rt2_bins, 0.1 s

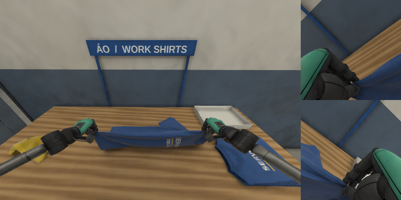R 479 -306 210, 37 1 -93, 93 1 37, 2, tips 14 34 124, 21 50 126, 4 51 127, -13 49 122, -27 49 109. L 473 309 210, 36 0 -93, -93 0 -36, 0, tips 16 -36 125, 22 -51 126, 3 -50 127, -12 -47 122, -27 -49 109. Base. Head 0 32. Camera 98 0 661, 84 0 -54, 0 -100 0

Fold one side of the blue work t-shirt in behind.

0 119 128 119 128 128 128 255 128 128 128 128 128 128 128 128 128 128 128 128 128 128 128 119 128 119 128 128 128 255 128 128 128 128 128 128 128 128 128 128 128 128 128 128 128 128 128 128 128 128
